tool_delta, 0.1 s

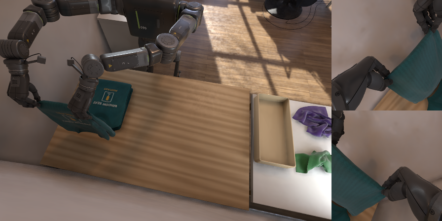R -564 653 324, -1 99 -17, -7 -17 -98, 0, tips 16 36 125, 20 52 126, 3 51 126, -13 47 122, -28 49 109. L -352 656 277, -10 98 -15, 52 19 83, 3, tips 17 -33 125, 22 -52 126, 5 -52 127, -13 -47 122, -27 -49 110. Base. Camera 1070, -1 92 40, 100 1 0

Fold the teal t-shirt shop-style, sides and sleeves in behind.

R500509507498499504499t504539480i498477489m502488493r500501500l500500500 L496492508502500500497t503459480i496524488m500515492r500499500l500500500 B500500500
